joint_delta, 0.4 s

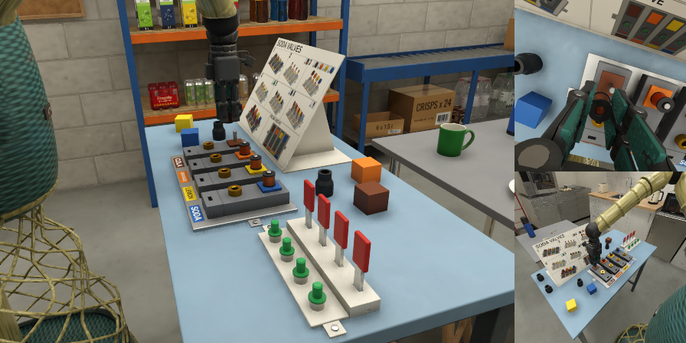R joints 132 24 48 116 -60 -58 67, 623 -28 117, 0 0 -100, 4 -100 0, 23. Torso joints 591. Base. Camera 445 -998 405, 23 88 -42, 96 -27 -4

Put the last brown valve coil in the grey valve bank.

R496508489492494498485477 B500500500
